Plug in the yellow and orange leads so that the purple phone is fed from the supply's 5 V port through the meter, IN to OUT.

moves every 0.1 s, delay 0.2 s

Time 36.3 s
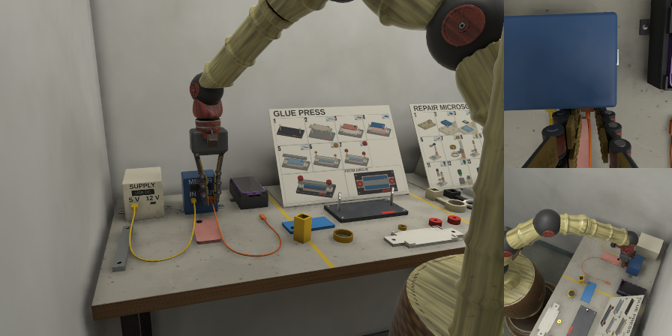C516 R473584475500600500596500527017e540461413

R502494498
R504486494
R512480488502500503509
R523480483506500507500
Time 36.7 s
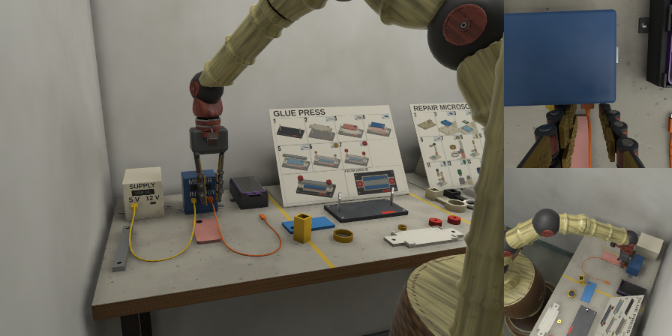C516 R473583474500600500596500526027e541461412

R534483481510500510500
R542489483513500513500
R547496486514500512500
R551501490512500510500
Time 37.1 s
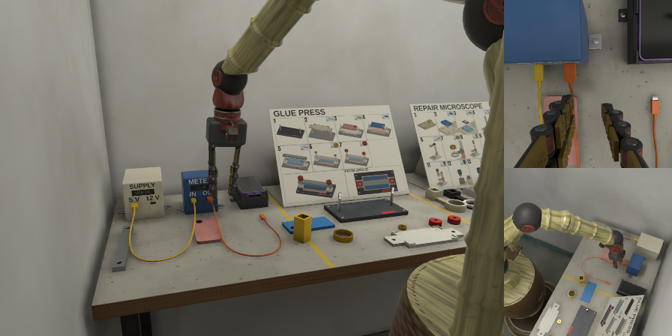C516 R484576467488599511596508527036e552448403

R548505492509500506500
R543508494505500502500
R534511496503500499500
R525514498
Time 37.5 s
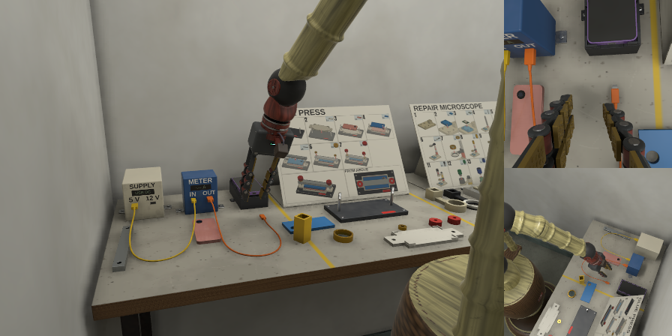C516 R502577464476593526594517529036e570439391

R516511498
R508505499
hold
hold
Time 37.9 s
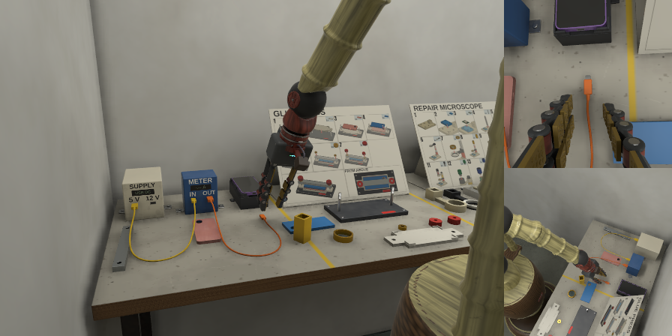C516 R513583463476593528594515529036e573439390

hold
R498500503499500498488
R495503507496500497500
R493506510491500493500
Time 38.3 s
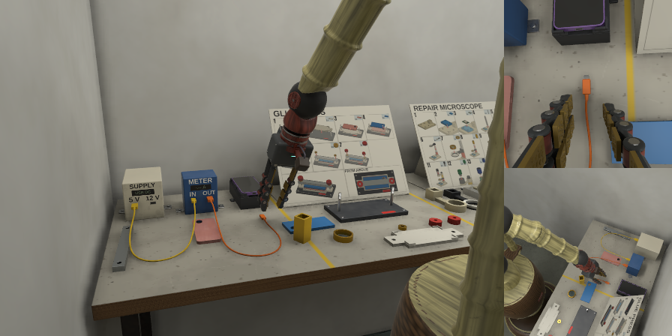C516 R513583463477593528594515529036e573439390

R494508509487500490500
R495509508485501488500
R496510505485501488500
R497512504489500491500
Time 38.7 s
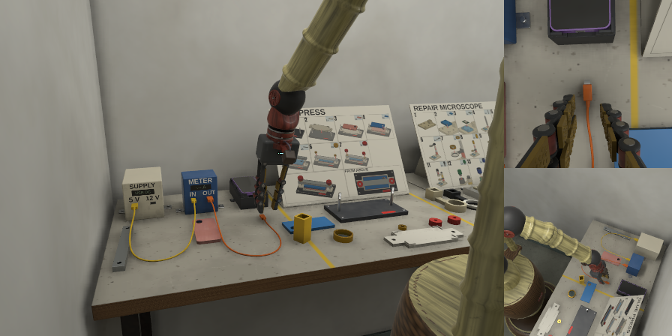C516 R510586467488598514596508528026e567443398

R499514502494500495500
R501512500
R501508500
R501505500
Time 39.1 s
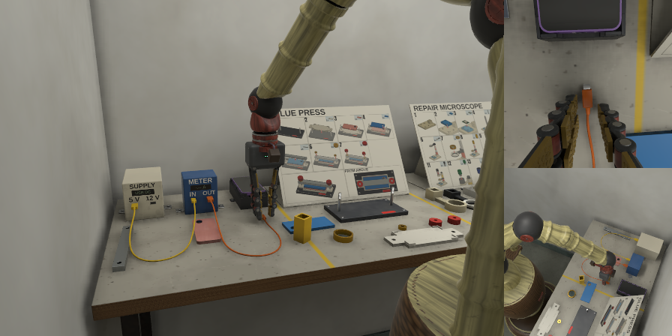C516 R509591469500600500596500526024e558450409

R501502500500500500476
R501500500
hold
hold
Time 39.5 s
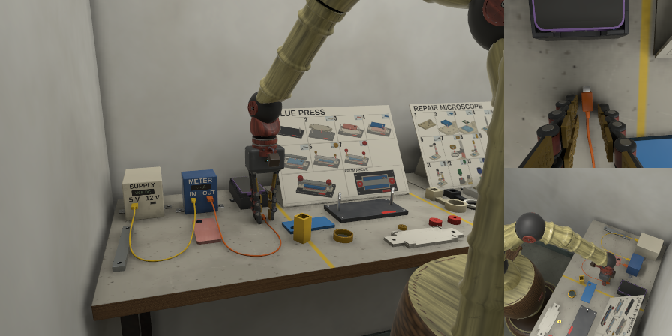C516 R509594469500600500596500526024e557452410

hold
hold
hold
hold
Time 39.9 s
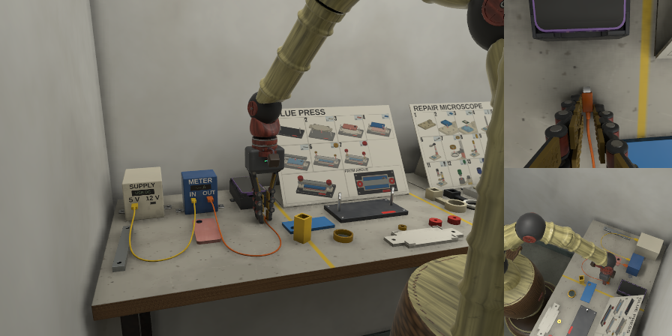C516 R508595469500600500596500526012e557452411

hold
hold
R501490499
R501479500
R499468504
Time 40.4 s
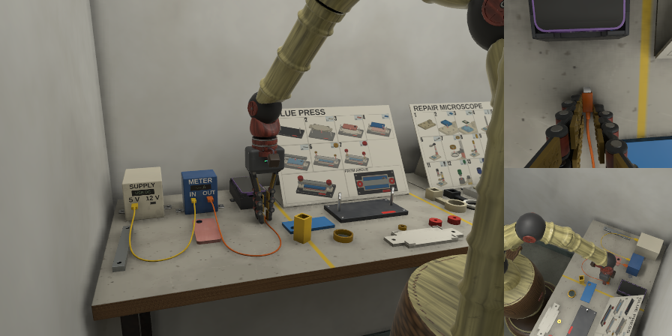C516 R509595469500600500596500526011e557452411

R497466508
R494479517499500500500
R493495523
R495504522
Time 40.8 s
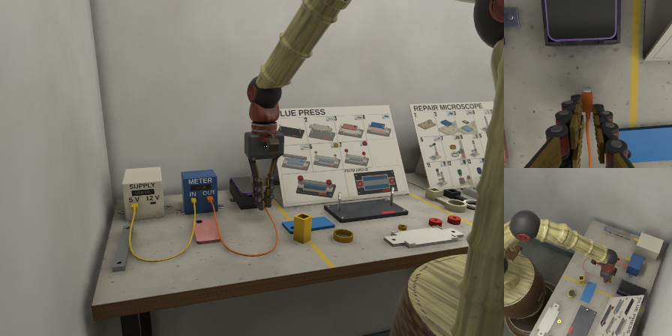C516 R508584470500600500596500526011e560448407

R497502516
R500499506
hold
hold
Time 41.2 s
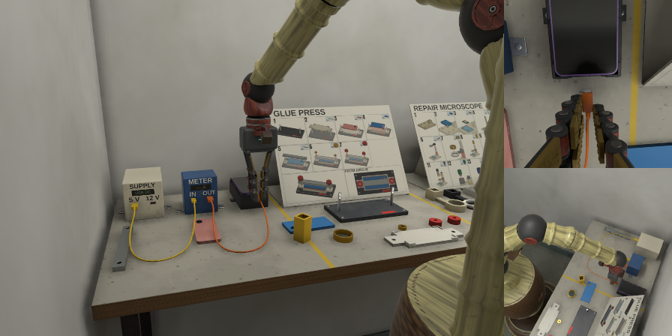C516 R505584479500600499596500526011e557452413

hold
hold
hold
R501498500
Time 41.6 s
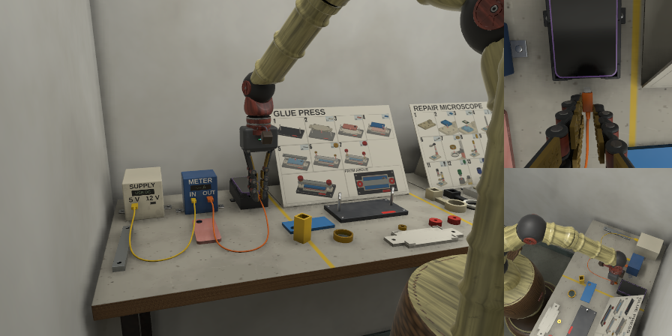C516 R505583479500600499596500526011e557452413

R501498500
R501499500
hold
hold
hold
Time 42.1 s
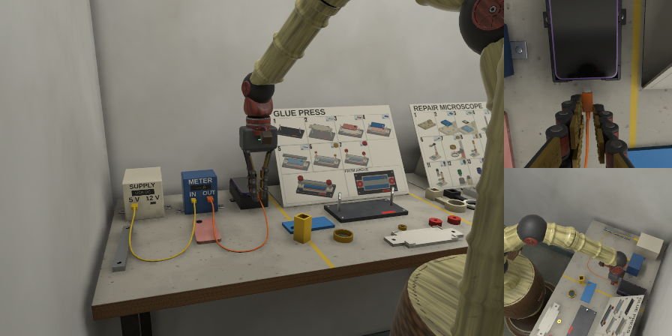C516 R505584480500600499596500526011e557452413

R501498500
R501498502
R500498503
R500498503
R500498503
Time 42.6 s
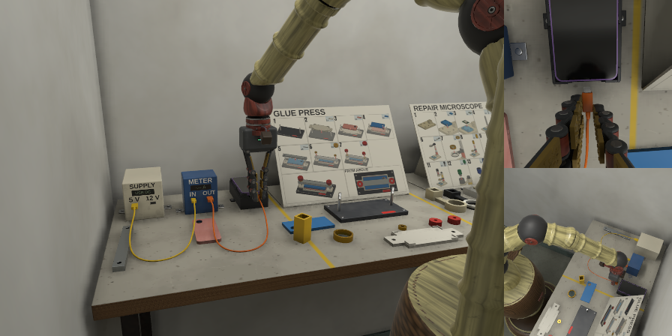C516 R505584480500600499596500526011e557453414

R501498502
R501498502
R501498503
R500498503
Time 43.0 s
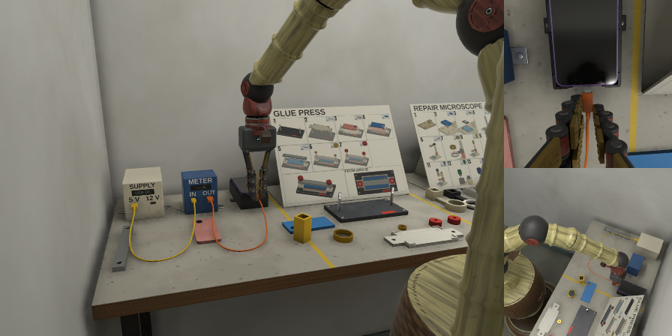C516 R504584482500600499596500526011e557453414

R500498504
R500498504
R500498505
R499498506
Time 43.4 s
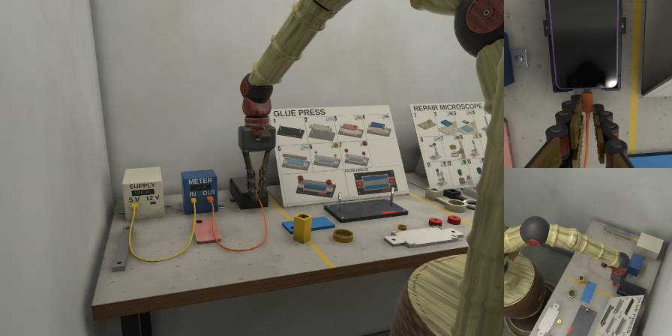C516 R504584483501600498596500526011e556454415

R499498507
hold
hold
R501498501
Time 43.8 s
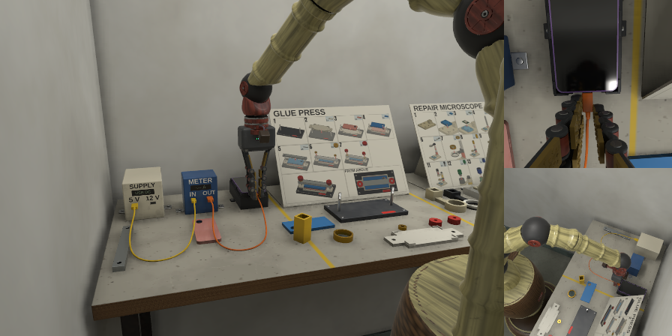C516 R504584484501600498596500527011e556455416

R501498499
R502497498
R502497497
hold
